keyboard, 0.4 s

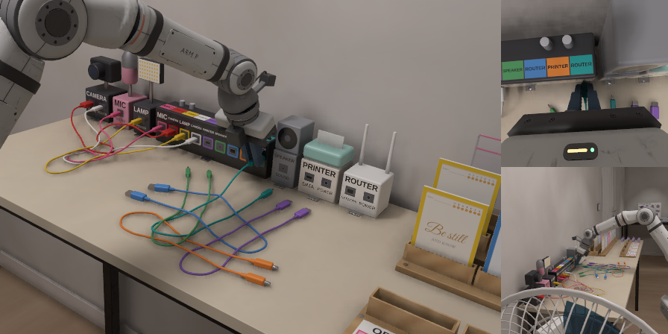R 43 457 1060, 25 89 37, 83 0 -55, 10. Camera 508, 3 41 91, 100 -8 0

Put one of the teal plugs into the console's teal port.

> x10
